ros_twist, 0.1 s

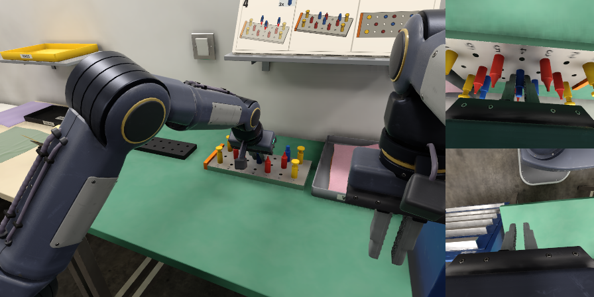R 285 -254 172, 0 0 -100, 0 100 0, 13. L 642 27 40, 57 0 -82, 0 100 0, 14. Base. Camera 4 -190 451, 77 40 -49, 43 -90 -7

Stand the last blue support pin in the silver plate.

right_twist: {linear: {x: 0.000, y: 0.000, z: 0.000}, angular: {x: 0.00, y: 0.00, z: 0.00}}
right_gripper: {position: 0.013}
left_twist: {linear: {x: 0.000, y: 0.000, z: 0.000}, angular: {x: 0.00, y: 0.00, z: 0.00}}
left_gripper: {position: 0.030}
cmd_vel: {linear: {x: 0.000, y: 0.000}, angular: {z: 0.00}}
